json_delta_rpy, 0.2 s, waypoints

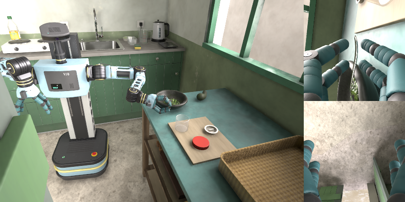R 498 -28 142, 0 0 -100, 0 100 0, 112, tips 19 -66 131, 19 66 131, -19 66 131, -19 -66 131. L 434 643 74, 32 92 -23, 17 -30 -94, 15, tips 18 16 131, 19 -15 130, -19 -16 130, -19 15 130. Base. Camera 1316 391 633, -85 15 -50, 16 99 2

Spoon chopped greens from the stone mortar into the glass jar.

{"right": {"position": {"x": 0.1, "y": 0.0, "z": 0.0}}, "left": {"position": {"x": 0.0, "y": 0.5, "z": -0.2}, "grip": 0.09, "thumb": {"thumb_x": 0.0, "thumb_y": -4.0, "thumb_z": 1.0}, "index": {"index_x": 0.0, "index_y": 3.0, "index_z": 1.0}, "middle": {"middle_x": 0.0, "middle_y": 1.4, "middle_z": 1.1}, "ring": {"ring_x": 0.0, "ring_y": -3.0, "ring_z": 1.0}}}
